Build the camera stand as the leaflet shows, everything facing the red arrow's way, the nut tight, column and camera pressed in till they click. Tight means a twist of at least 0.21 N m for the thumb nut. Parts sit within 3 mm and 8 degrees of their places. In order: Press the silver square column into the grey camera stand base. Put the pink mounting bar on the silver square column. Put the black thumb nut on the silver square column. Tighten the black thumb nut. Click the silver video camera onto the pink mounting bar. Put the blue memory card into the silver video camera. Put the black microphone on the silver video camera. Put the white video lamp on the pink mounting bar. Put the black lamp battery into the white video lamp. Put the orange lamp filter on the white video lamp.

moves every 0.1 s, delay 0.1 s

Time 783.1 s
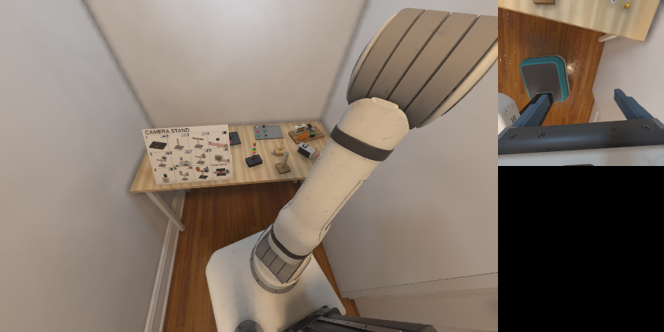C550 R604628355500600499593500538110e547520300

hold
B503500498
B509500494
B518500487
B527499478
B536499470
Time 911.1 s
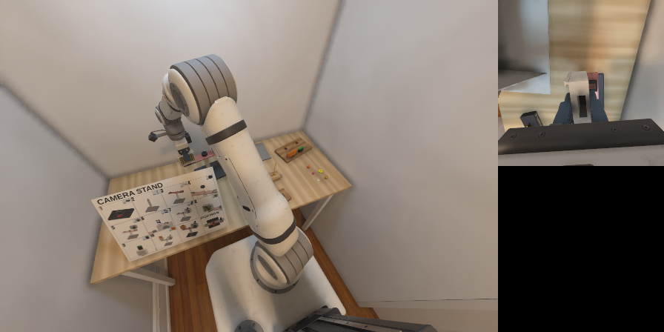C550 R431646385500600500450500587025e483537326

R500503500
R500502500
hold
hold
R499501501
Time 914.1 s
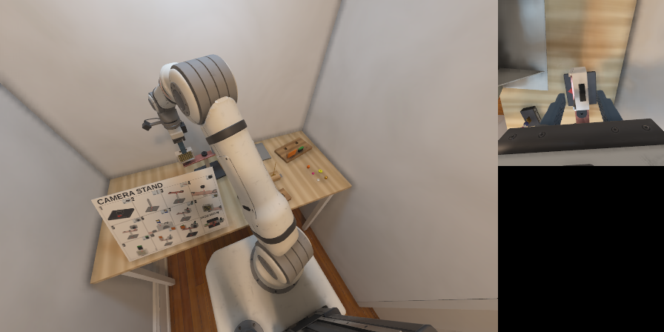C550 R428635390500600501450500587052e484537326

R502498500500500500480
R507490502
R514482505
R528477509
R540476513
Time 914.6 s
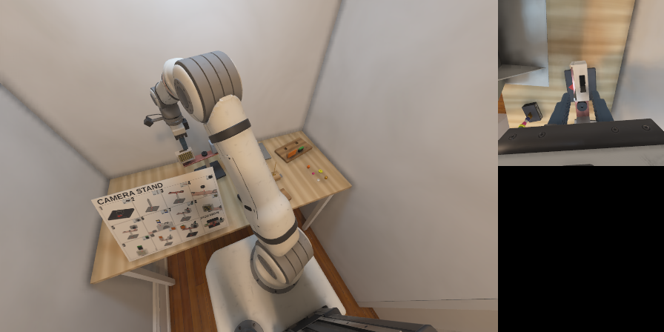C550 R432630392500600501450499587032e486535325

R549479516
R554482517
R556486518500499500500
R557489518
R557493519
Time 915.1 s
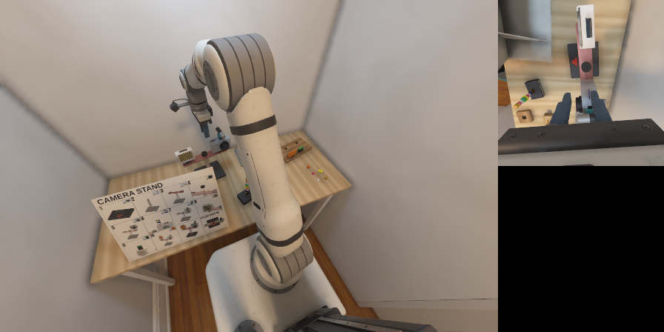C550 R462620401499600500450499586032e502528323

R558498519
R558503519500499499500
R557507519
R556512518
R556516518
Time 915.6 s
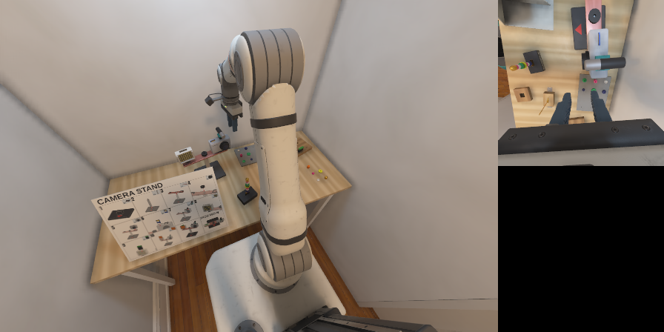C550 R492622410499600500449500586032e513528327

R556519517500499499500
R555521517
R553523518
R552525517501499500500
R552526517
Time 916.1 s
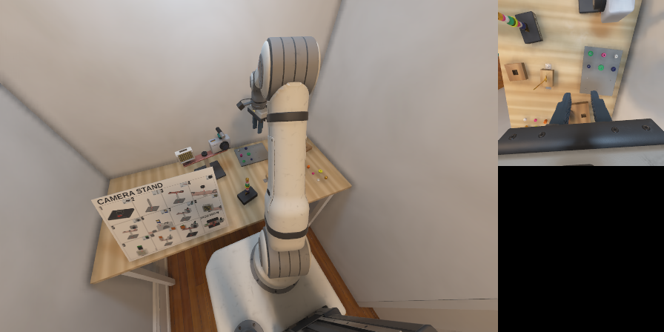C550 R520634419499600500447500585032e523533336

R552526516
R552527517500499499500
R552528516
R552528516
R552528516501499499500
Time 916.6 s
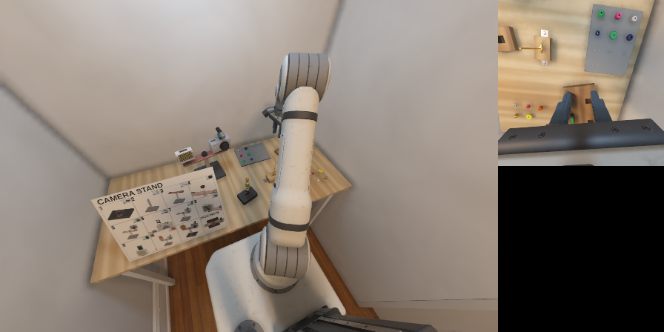C550 R545647427500600499446500584032e533541345

R552527517
R551527517
R551528516500499500500
R550529516
R546530515
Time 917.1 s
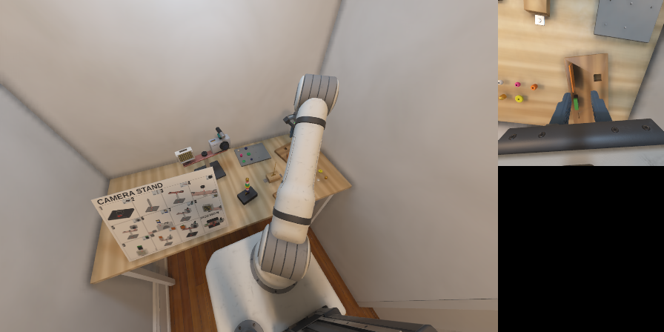C550 R574663436499600499445500583032e550559358

R539530512501499499500
R527528508
R515524505
R506514502
R502505501
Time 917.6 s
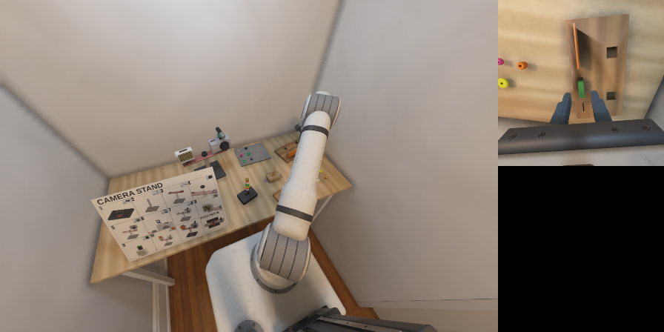C550 R587676440500600500444500583032e557571363

hold
hold
R499509500
R499519500
R499523500
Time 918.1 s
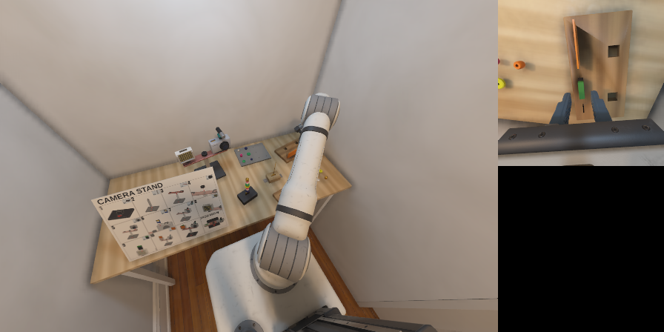C550 R587679440500600500444500583032e557573364

R500519500
R500510500
hold
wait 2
R500500500500500500468
hold
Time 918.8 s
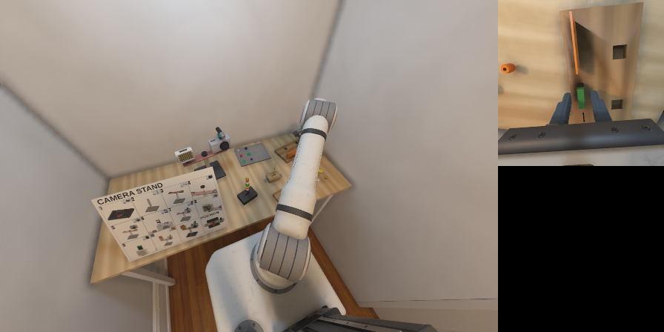C550 R587685440500600500444500583032e558577366

hold
hold
hold
hold
hold
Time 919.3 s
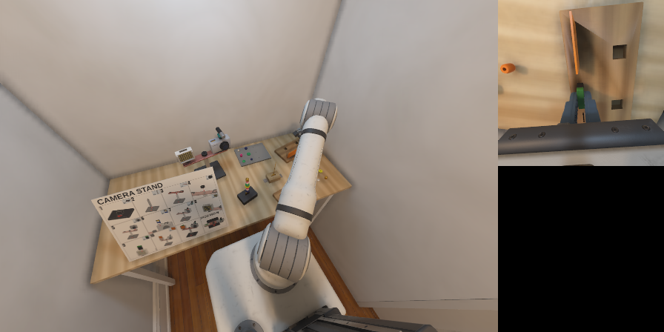C550 R587685440500600500444500583010e558577366

hold
R500496499
R500488499
R500481500
R500478500
R500482500
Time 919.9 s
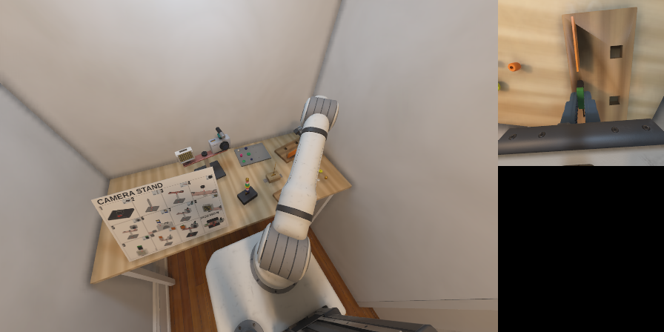C550 R587680440500600500444500583010e558575365

R500490500
R500497500
hold
hold
R499488502
R496476504500501500500
